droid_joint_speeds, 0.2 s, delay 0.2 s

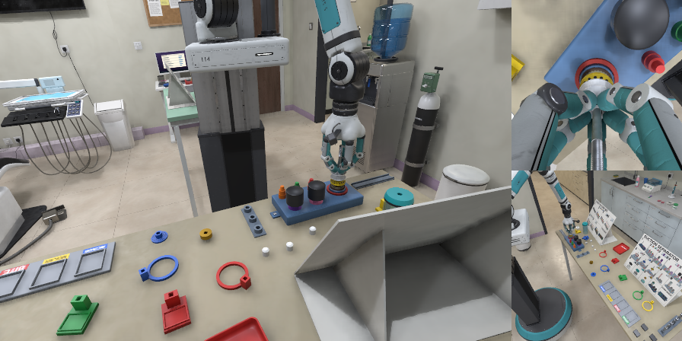R joints -35 50 108 1 23 -144, 457 283 967, 0 0 -100, -100 1 0, 12, tips 0 -13 146, 13 -4 145, 8 12 145, -8 12 145, -13 -4 145. Torso joints 914. Base. Camera 1064 8 1319, -87 7 -48, 12 99 -7

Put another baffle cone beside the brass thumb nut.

[0.00, -0.47, 0.18, 0.00, 0.30, 0.00, 1.00, 0.000, 0.000, 0.000, 0.000, 0.000, 0.000, 0.000, 0.000, 0.000, 0.000, 0.000, 0.000, -0.007, -0.002, 0.008, 0.000, 0.000, 0.000, 0.00]
